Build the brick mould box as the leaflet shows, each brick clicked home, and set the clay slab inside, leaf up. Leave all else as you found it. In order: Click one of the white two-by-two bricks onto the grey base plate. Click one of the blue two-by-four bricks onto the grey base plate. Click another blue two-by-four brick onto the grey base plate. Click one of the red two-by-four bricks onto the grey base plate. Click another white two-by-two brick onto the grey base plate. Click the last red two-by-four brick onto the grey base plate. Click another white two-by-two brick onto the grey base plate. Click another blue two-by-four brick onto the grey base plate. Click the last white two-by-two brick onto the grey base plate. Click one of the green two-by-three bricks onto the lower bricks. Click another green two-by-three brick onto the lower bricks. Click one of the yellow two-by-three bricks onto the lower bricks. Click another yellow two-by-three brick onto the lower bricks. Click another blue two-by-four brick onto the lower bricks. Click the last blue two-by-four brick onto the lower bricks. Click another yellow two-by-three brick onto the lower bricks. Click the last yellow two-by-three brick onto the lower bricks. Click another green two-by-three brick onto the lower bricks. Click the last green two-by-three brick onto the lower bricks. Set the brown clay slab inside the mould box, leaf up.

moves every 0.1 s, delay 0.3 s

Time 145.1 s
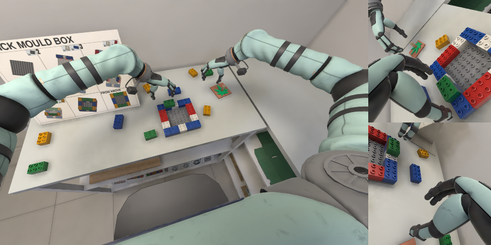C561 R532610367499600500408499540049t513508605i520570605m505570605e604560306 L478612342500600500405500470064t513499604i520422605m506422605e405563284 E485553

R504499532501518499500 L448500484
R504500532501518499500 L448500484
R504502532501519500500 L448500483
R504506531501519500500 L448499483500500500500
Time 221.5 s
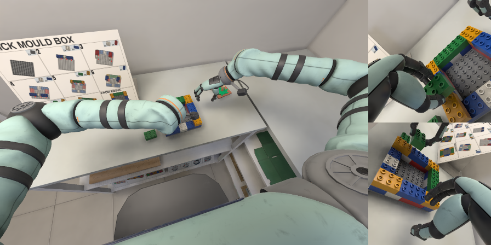C561 R525615342500600500400500509046t512510605i520568605m505569605e608555303 L486614318503600504536503407026t514479604i520440605m506440605e419574287 E485553

L517519499
L507520498
L500516498
L499509499
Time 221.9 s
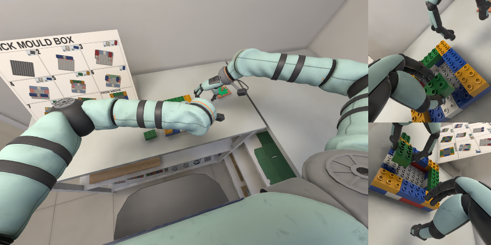C561 R525616342500600500400500509046t512510605i520568605m505569605e607555303 L505618319502600504537503407026t514479604i519440605m506440605e437574290 E485553

L499502499
hold
hold
hold
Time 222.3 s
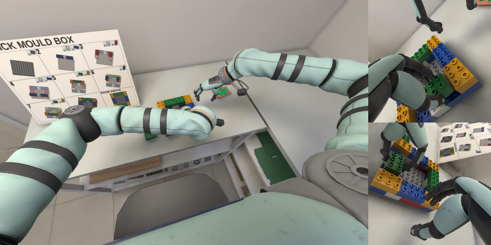C561 R525615342500600500400500509046t512510605i520568605m505569605e608555303 L506624319503600504537503407026t514479604i519440605m506440605e439579289 E485553

Lt501471489
hold
L498498499
hold
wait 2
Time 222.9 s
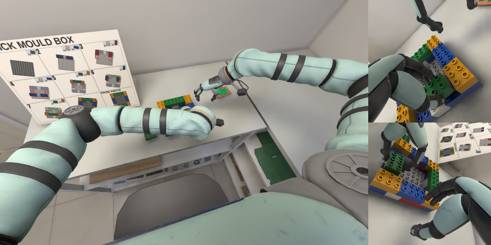C561 R525615342500600500400500509046t512510605i520568605m505569605e608555303 L506624319503600504537503407026t513479604i519441605m506440605e439579289 E485553

L503499497499502500500
L506500496499503500500
L504500497499502500500
hold
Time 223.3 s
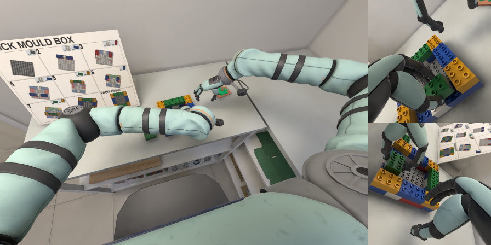C561 R525615342500600500400500509046t512510605i520568605m505569605e608555303 L506624319503600504536503407026t512479604i519441605m506440605e438579289 E485553

L500499499
hold
L499500499
L499500499
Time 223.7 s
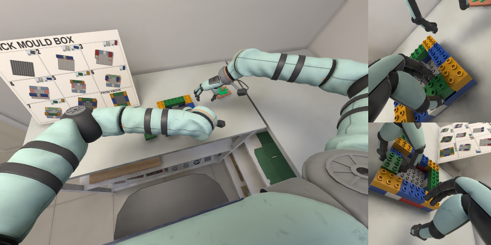C561 R525615342500600500400500509046t512510605i520568605m505569605e608555303 L508625318503600502534501406026t512479604i519441605m506440605e439579289 E485553

L499501499
L500501499
L500503498
L499506498
L499509499t504471488i499515496
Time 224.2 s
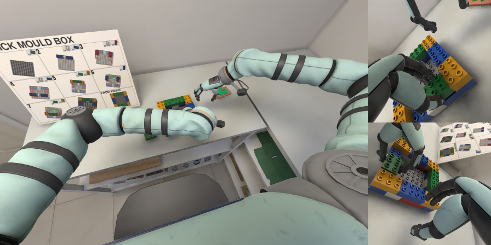C561 R525615342500600500400500509046t512510605i520568605m505569605e608555303 L508625318503600502534501406026t512479604i519441605m506440605e440579288 E485553

L499510499
L499508498
hold
hold
